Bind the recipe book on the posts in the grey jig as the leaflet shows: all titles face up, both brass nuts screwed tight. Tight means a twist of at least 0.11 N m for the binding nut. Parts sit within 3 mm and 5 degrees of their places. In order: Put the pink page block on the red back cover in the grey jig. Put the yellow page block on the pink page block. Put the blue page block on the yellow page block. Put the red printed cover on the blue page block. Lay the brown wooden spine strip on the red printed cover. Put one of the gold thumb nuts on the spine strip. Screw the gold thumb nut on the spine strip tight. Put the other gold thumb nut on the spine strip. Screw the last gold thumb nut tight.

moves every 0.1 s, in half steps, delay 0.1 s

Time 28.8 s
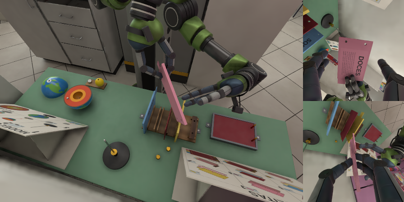C556 R507581328539586466589474537000t500492644i512510646m488510646e454564417 L530593312407516468506417444119t500569646i512432647m488432647e527578405

hold
hold
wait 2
L488500499498500500500t500497501i500502501m500502501
L478500495t500494502i500505501m500505501
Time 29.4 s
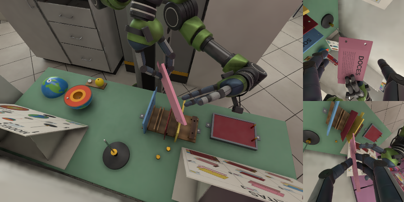C556 R507581328539586466589474537000t500492644i512510646m488510646e454564417 L530593312407516468505417444119t500569646i512432647m488432647e527578404

L464502492496500498500t500498500i500501500m500501500
L453502488496500498500t500496501i500503501m500503501
L453502488496500498500t500503499i500498499m500498499
L460502492496500500500
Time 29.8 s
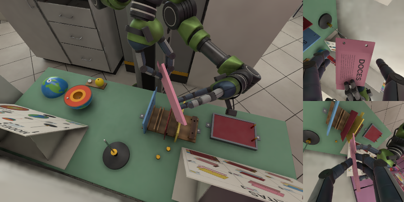C556 R507581328539586466589474537000t500492644i512510646m488510646e454564417 L524593310407516467505416446112t500565647i512435648m488435648e526578405

L470500493
L480500497
hold
hold
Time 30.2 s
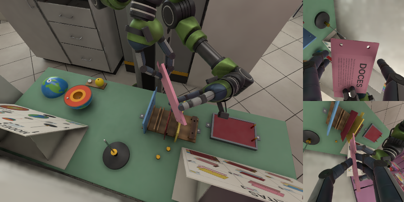C556 R507581328539586466589474537000t500492644i512510646m488510646e454564417 L519594308407515467505415447117t500568646i512433647m488433647e525578406

Rt500521489i500477488
Lt500497500i500504500m500504500
Lt500496500i500505500m500505500
Li500505500m500505500
Lt500496500i500505500m500505500
Lt500496500i500505500m500505500
L498498502i500505500m500505500
Lt500496500i500505500m500505500
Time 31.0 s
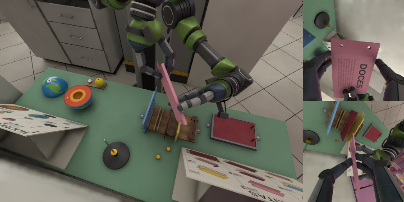C556 R507581328539586466589474537001t500492644i512509646m488509646e454564417 L519594308407515467505415447103t500561646i512441647m488441647e525578407

Lt500501500i500501500m500501500
Lt500491501i500507501m500507501
Lt500480501i500514501m500515501
Lt500472500i500520501m500521501
Li500521501m500521501
Lt500473500i500523500m500523500
L498498504498500498500t500474500m500524500
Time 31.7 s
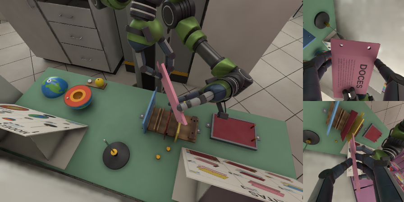C556 R507581328539586466589474537001t500492644i512509646m488509646e454564417 L519594308407515467505415447098t500558646i512443647m488443647e525578407

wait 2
Rt500516492i500483491m500482490 L500498504500500500500
Rt500506498i500494498m500494498
Rt500499500i500501500m500501500
Rt500498500i500502500m500502500
Rt500497500i500503500m500503500
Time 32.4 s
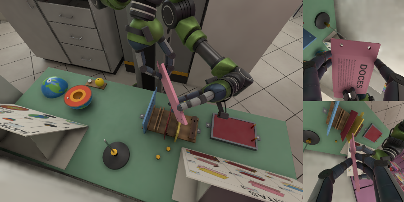C556 R507581328539586466589474537005t500490645i512511647m488511647e454564417 L519594308407516467504415447098t500558646i512443646m488443646e525578407

Rt500496500i500504500m500504500
Rt500493500i500506500m500506500
Rm500504500 L498498502
Rt500496501i500503500m500503500
hold
